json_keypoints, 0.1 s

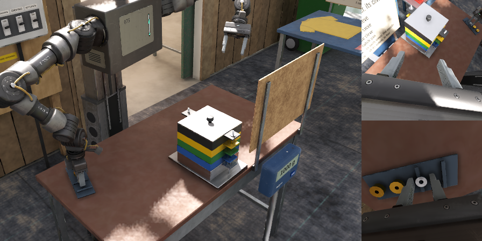R 209 -477 23, 0 0 -100, 88 -47 0, 33. L 487 209 399, 20 -67 -71, -96 -28 0, 71. Base. Camera 1163 -1184 1049, -47 69 -55, 82 57 1
{"right": {"points": [208.6, -476.6, 142.8, 185.3, -464.5, 22.7, 231.9, -489.5, 22.8]}, "left": {"points": [463.5, 289.7, 484.7, 443.6, 196.1, 399.3, 530.9, 221.7, 399.3]}, "base": [0.0, 0.0, 0.000]}

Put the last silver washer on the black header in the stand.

{"right": {"points": [207.6, -476.7, 142.6, 198.8, -471.4, 22.6, 216.4, -480.8, 22.6]}, "left": {"points": [463.5, 290.1, 484.6, 443.6, 196.5, 399.2, 530.9, 222.1, 399.2]}}
